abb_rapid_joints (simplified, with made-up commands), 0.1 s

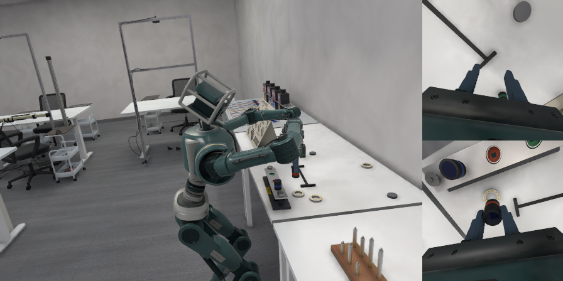R joints 114 36 -100 108 -71 88 -100, 414 -121 135, 1 0 -100, 18 98 0, 32. L joints 94 36 -83 90 -86 100 -100, 499 171 111, -1 0 -100, -44 90 1, 49. Torso joints 319. Base. Camera 13 -1384 747, 2 95 -32, 99 -6 -11
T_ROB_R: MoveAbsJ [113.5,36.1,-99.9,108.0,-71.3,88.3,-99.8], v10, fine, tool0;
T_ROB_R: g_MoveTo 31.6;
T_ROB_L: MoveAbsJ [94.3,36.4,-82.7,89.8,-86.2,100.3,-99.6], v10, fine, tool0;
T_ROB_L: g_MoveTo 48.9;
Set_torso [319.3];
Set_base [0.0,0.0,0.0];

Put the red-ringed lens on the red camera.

T_ROB_R: MoveAbsJ [112.4,35.9,-97.0,113.2,-70.9,88.8,-109.8], v300, fine, tool0;
T_ROB_R: g_MoveTo 0.0;
Set_base [-0.1,-0.1,0.0];
